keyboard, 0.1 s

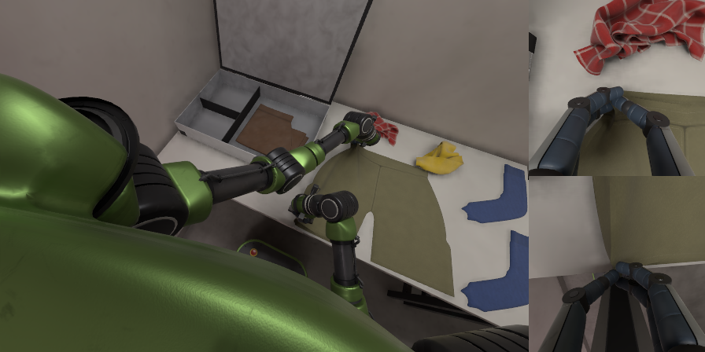R 130 718 181, 2 100 0, 90 -2 -43, 0, tips 0 -5 145, 12 7 147, -12 4 145. L 422 738 524, 18 88 44, 90 3 -44, 0, tips 0 1 143, 12 0 145, -12 -11 145. Base. Head 26 64. Camera 797, 0 90 43, 100 0 0

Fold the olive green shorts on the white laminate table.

R> d6 r8 s3 l1 L> d3 r6 s2 l1
